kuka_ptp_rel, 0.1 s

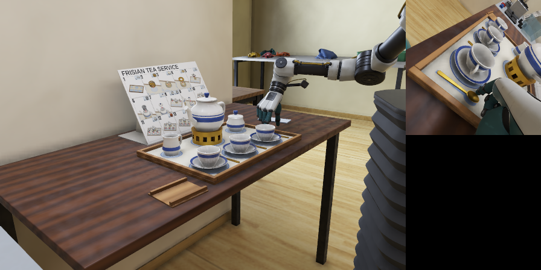R joints 14 52 78 82 -80 -75, 419 -486 27, 2 -7 -100, 47 88 -5, 72, tips 15 -12 123, 15 106 124, 6 44 74, -10 40 66, -21 39 60. Torso joints 330. Base. Camera 410 817 396, 20 -93 -30, -98 -21 -2

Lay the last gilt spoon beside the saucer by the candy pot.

PTP_REL {A1 -0.21, A2 0.25, A3 -0.02, A4 0.30, A5 0.12, A6 -0.14}
GRIP(71.7)
